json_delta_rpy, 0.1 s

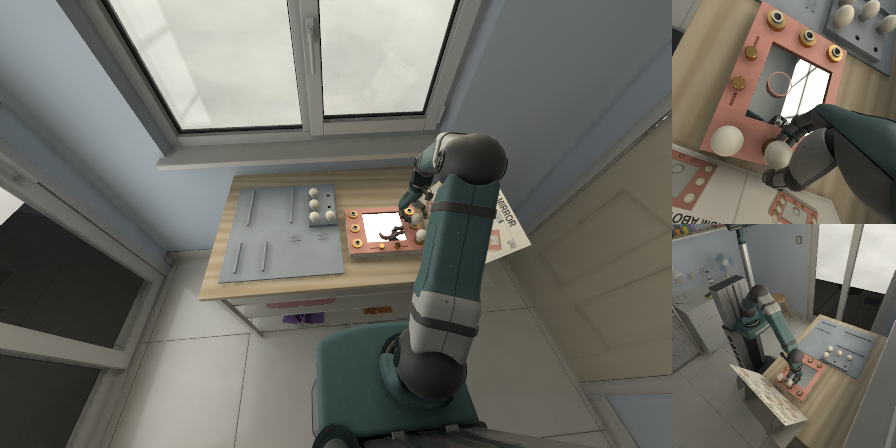R 549 -195 847, -25 -55 -80, 33 73 -60, 44, tips 15 17 124, 24 76 126, 6 77 125. Base. Head -5 52. Camera 16 166 1528, 61 -6 -79, -9 -100 0

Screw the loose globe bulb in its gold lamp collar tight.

{"arm": {"position": {"x": -0.7, "y": 0.3, "z": 0.5}, "rotation": {"roll": 0.0, "pitch": -0.1, "yaw": 11.3}}}
